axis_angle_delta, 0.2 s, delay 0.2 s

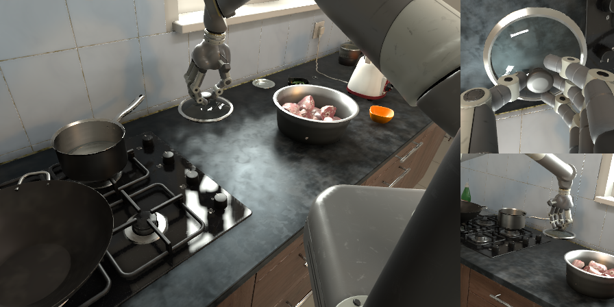R 728 389 161, 9 13 -99, -46 88 7, 33, tips 0 -26 175, 30 18 176, 0 30 179, -30 18 176. Camera -184 291 586, 81 1 -58, 5 -100 4

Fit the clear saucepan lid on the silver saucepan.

position: -4.7 5.5 6.1; rotation: -0.05 0.12 0.99 3.4; gripper: 1.8; thumb: 0.0 1.0 -0.4; index: 0.0 0.0 0.0; middle: 0.0 -1.6 -0.4; ring: 0.0 0.0 0.0
